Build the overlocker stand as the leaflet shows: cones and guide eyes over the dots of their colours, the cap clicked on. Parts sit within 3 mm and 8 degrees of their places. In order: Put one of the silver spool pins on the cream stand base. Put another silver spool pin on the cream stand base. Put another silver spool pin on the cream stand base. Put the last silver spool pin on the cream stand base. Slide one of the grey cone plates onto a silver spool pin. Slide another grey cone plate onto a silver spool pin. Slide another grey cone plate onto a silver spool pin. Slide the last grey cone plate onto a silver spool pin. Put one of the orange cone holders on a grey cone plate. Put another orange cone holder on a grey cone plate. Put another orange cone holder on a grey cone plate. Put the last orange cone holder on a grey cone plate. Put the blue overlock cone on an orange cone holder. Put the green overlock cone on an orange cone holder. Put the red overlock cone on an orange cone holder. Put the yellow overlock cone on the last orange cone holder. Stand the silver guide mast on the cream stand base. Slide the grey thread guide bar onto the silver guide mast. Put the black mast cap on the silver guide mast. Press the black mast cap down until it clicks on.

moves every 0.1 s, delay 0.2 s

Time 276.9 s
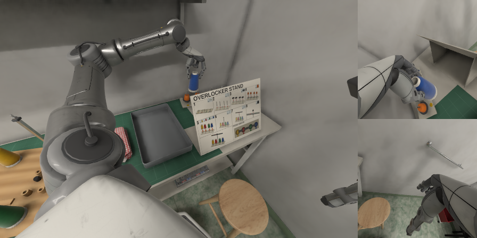C545 R579560259500600500599500490104t509490633i525612635m507613635r489613631e618481214 L522574403500600500403500476038t514477634i526423636m507423635r489454560e425541359

Lt501485497 B507505464
Lt501485497 B505504472
Lt501485497 B504503479
Lt501485497 B503502488
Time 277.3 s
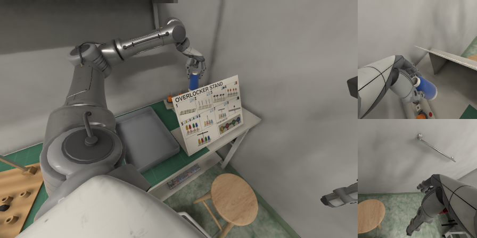C545 R579560259500600500599500490104t509490633i525612635m507613635r489613631e617481215 L522574403500600500403500476038t514477634i526423636m507423635r489454560e423541357

Lt501485497
Lt501485497
Lt501485497
Lt501485497
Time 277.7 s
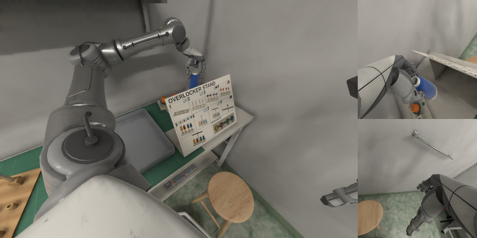C545 R579560259500600500599500490104t509490633i525612635m507613635r489613631e618481215 L522574403500600500403500476038t514477634i526423636m507423635r489454560e422541357

Lt501485497
Lt501485497
Lt501485497
Lt501485497
Lt501485497
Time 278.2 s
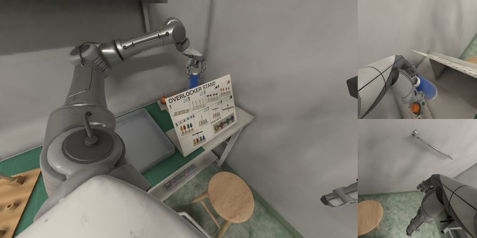C545 R579560259500600500599500490104t509490633i525612635m507613635r489613631e618481216 L522574403500600500403500476038t514477634i526423636m507423635r489454560e422541357

Lt501485497
Lt501485497
L501495500t501485497
L502490504t501485497
L503490510500498500500t501485497
L505495517500494500500t501485497
L508501525500489500500t501485497
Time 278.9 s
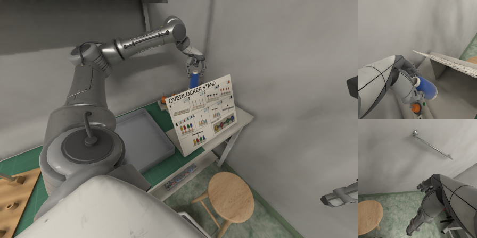C545 R579560259500600500599500490104t509490633i525612635m507613635r489613631e618481216 L523572405500600500403500476038t514477634i526423636m507423635r489454560e425541358

L509504532501485500500t501485497
L510507535501483500500t501485497
L511509536501483500500t501485497
L511509537501483500500t501485497
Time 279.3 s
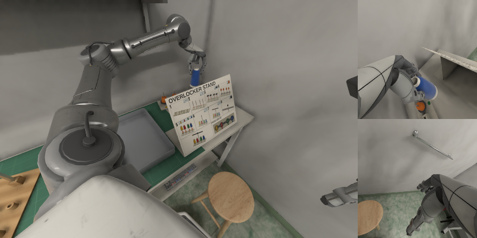C545 R579560259500600500599500490104t509490633i525612635m507613635r489613631e618481216 L526573416500600499408500460038t514477634i526423636m507423635r489454560e432543361

L511509537501482501500t501485497
L510510537501482501500t501485497
L511511537502482500500t501485497
L510514535502483500500t501485497e536507505
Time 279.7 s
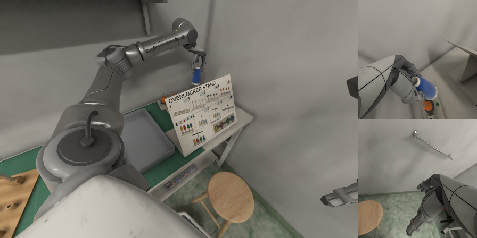C545 R579560259500600500599500490104t509490633i525612635m507613635r489613631e618480215 L530577432499600498421499438038t514477634i526423636m507423635r489454560e445546364

L510517533502485500500t501485497e536507503
L507518525502490500500t501485497e531507503
L504519515t501485497
L501515506t501485497
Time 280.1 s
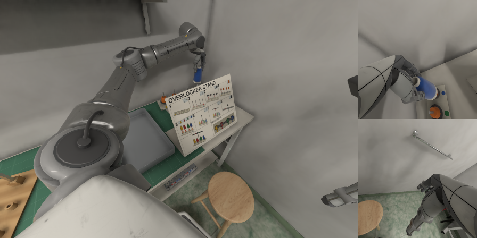C545 R579560259500600500599500490104t509490633i525612635m507613635r489613631e617480215 L534584447500600499437499423038t514477634i526423636m507423635r489454560e458548365

L501508501501499500500t501485497
Lt500485497
Lt500485497
Lt500485497
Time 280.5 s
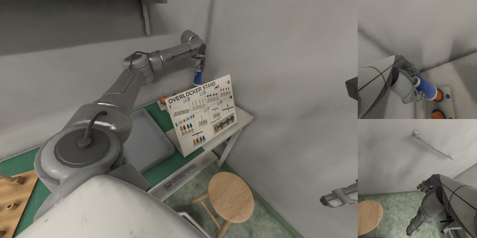C545 R579561259500600500599500490104t509490633i525612635m507613635r489613631e618480215 L535590450500600500439499421038t514477634i526423636m507423635r489454560e460551365

Lt500485497
Lt500485497
L499502498t500485497
L499507498500500499500t500485497
L500515498t500485497
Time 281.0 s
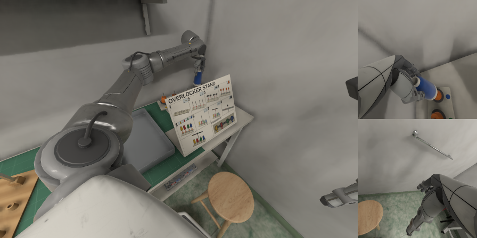C545 R579561259500600500599500490104t509490633i525612635m507613635r489613631e618481216 L535590450500600500439500421038t514477634i526423636m507423635r489454560e460551366

L500522498501500499500t500485497
L500528498501501499500t500485497
L500529498t500485497
L500526498t500485497
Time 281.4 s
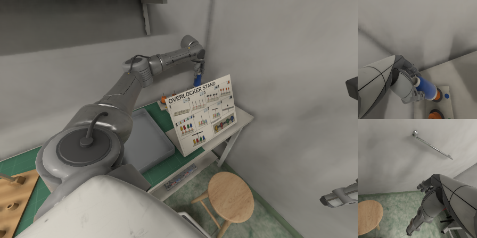C545 R579561259500600500599500490104t509490633i525612635m507613635r489613631e617481216 L535598450501600500439501421038t514477634i526423636m507423635r489454560e458557365

L501520498t500485497
L500512498t500485497
Lt500485497
L500499498t500485497
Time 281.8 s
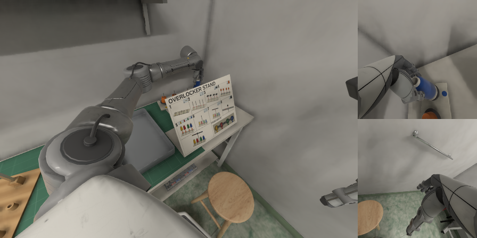C545 R579561259500600500599500490104t509490633i525612635m507613635r489613631e618481215 L535609450501600500438501421038t514477634i526423636m507423635r489454560e458561365

Lt500485497
L500499498t500485497
Lt500485497
Lt500485497
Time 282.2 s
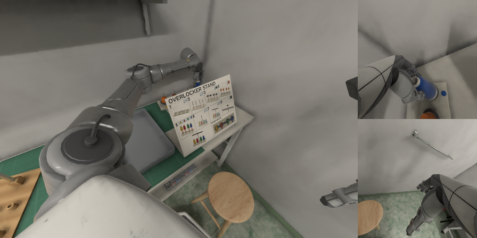C545 R579561259500600500599500490104t509490633i525612635m507613635r489613631e618481216 L535609450501600500438501421038t514477634i526423636m507423635r489454560e458562365

Lt500485497
Lt500485497
Lt500485497
Lt500485497
L500497497t500485497
Lt500485497
Lt500485497
Lt500485497
Lt500485497
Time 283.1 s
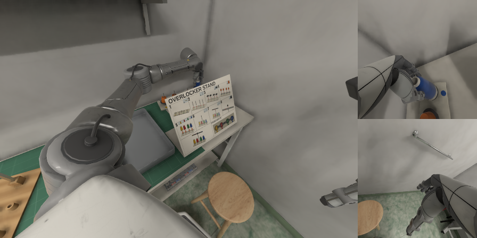C545 R579561259500600500599500490104t509490633i525612635m507613635r489613631e618481216 L535609450501600500438501421038t514477634i526423636m507423635r489454560e457562365

Lt500485497
L501499499t500485497
L501501499t500489498i499506499m500504499
L500502498t500497500i500502500m500501500
L500502498t500501500i500499500m500499500
hold
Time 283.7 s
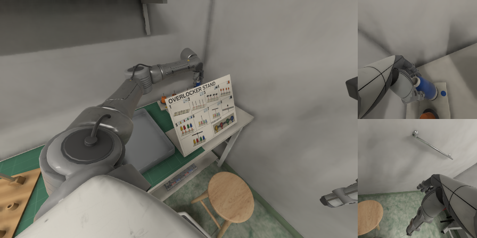C545 R579561259500600500599500490104t509490633i525612635m507613635r489613631e617481216 L535610450501600500438501421039t514478634i526423636m507423635r489454560e458562365

Lt500501500i500499500m500499500
Li500499500m500499500
Lt500503500i500496500m500496500
Lt499505500i500494500m500495500r500501504
Lt499503500r500503506
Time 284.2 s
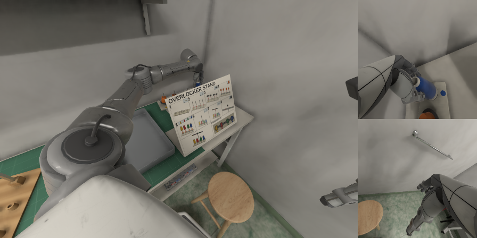C545 R579561259500600500599500490104t509490633i525612635m507613635r489613631e618481216 L535611450501600500438501421044t514480634i526420636m507420635r489454560e458562365

Lt500501500i500498499r500503507
L499496498t500499500r500501506
L499489498r500500505
L500480498t500501500i500498500m500498500
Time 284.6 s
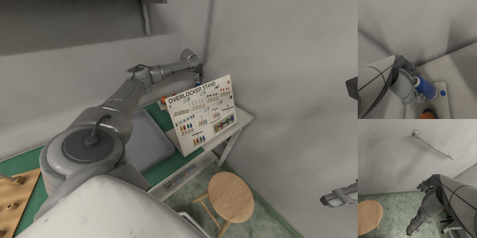C545 R579561259500600500599500490104t509490633i525612635m507613635r489613631e617481216 L535610450501600500438501421051t513483634i526416635m507416635r489457567e458562365

L500472495t500503500i500497500m500497500r500500502
L500469490i500498500e496483501
L499470477500501500500
L498474464500503500500
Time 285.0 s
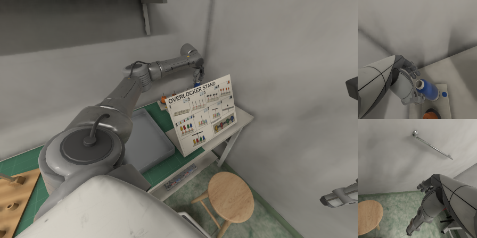C545 R579561259500600500599500490104t509490633i525612635m507613635r489613631e617481216 L535601449501600501438501421055t513485634i526414635m507414635r489457571e456557365

L497478453500505500500
L498481448499506500500
L498483446499506500500
L498485446499506500500
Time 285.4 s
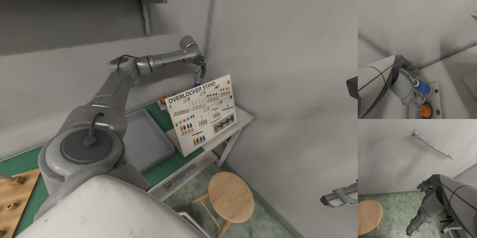C545 R579560259500600500599500490104t509490633i525612635m507613635r489613631e618481216 L534591432501600501434502425056t513485634i526414635m507413635r489457571e442552364

L498489450499506500500
L498493457498505500500
L498501469498503500500
L499507481
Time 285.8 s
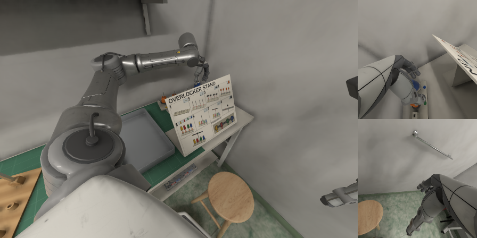C545 R579561259500600500599500490104t509490633i525612635m507613635r489613631e618481216 L533587412502600501428502430056t513485634i526414635m507413635r489457571e432550361

L500506490
hold
hold
hold
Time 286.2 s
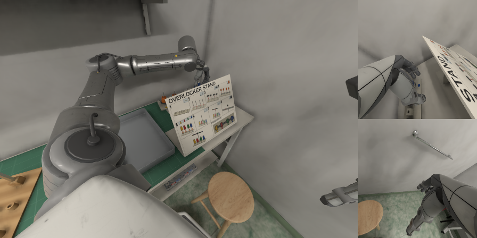C545 R579561259500600500599500490104t509490633i525612635m507613635r489613631e618481216 L533589407502600500428501431056t513485634i526414635m507413635r489457571e430550360

B499500502
B498498507
B495496515
B492494523
B489493531
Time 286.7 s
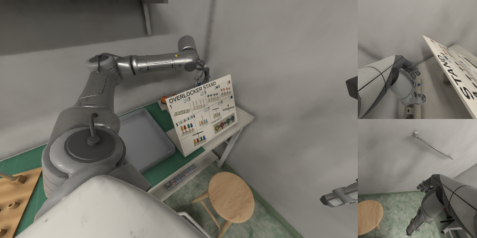C545 R579561259500600500599500490104t509490633i525612635m507613635r489613631e618481216 L533589407502600500428501431056t513485634i526414635m507413635r489457571e429550359

B487491538
B485489545
B483487552
B481486559
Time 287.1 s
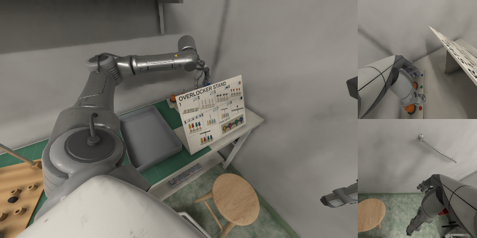C545 R579560259500600500599500490104t509490633i525612635m507613635r489613631e618481217 L533589407502600500428501431056t513485634i526414635m507413635r489457571e427550358

B479484564
B478483569
B476481574
B475480578
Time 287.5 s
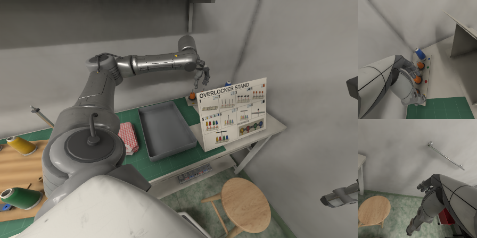C545 R579561259500600500599500490104t509490633i525612635m507613635r489613631e618481217 L533589407502600500428501431056t513485634i526414635m507413635r489457571e426550357

B474479581
B474479583
B473479586
B472478587
